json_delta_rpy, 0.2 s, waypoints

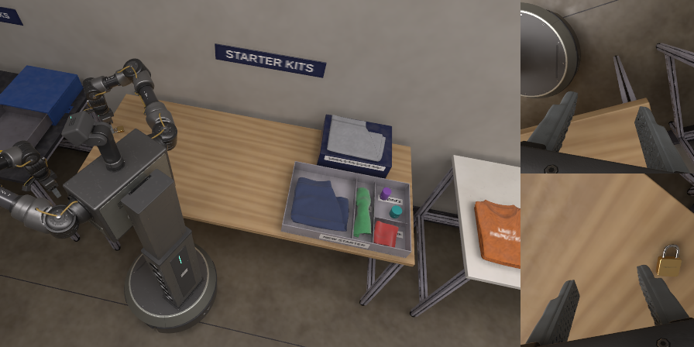R 566 -280 154, -1 0 -100, 95 -32 -1, 60. L 440 150 177, 0 0 -100, 100 -9 0, 60. Base. Camera -839 394 1681, 31 -49 -81, -81 -59 5

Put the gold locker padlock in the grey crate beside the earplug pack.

{"right": {"position": {"x": 27.3, "y": -31.8, "z": -15.4}, "rotation": {"roll": -0.1, "pitch": -0.3, "yaw": -0.9}}, "left": {"position": {"x": 0.1, "y": 0.3, "z": -0.6}}, "base": {"forward": 0.7, "left": 0.0, "turn_left": 0.1}}
